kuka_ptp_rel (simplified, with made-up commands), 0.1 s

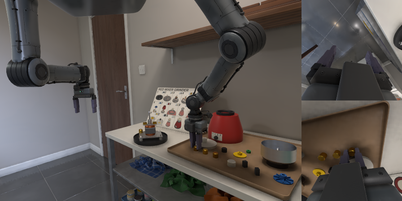R joints -19 31 -13 86 -40 -51 -75, 243 -338 28, 0 -1 -100, 74 68 0, 22. L joints -8 2 -6 104 14 -96 -16, 381 234 189, 0 0 -100, -15 -99 0, 94. Torso joints 711. Base. Camera -559 -178 365, 99 5 -14, 5 -100 -5

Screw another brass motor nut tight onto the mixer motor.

R: PTP_REL {A1 -0.51, A2 0.14, A3 0.69, A4 1.35, A5 -1.14, A6 -0.67, A7 0.93}
R: GRIP(16.0)
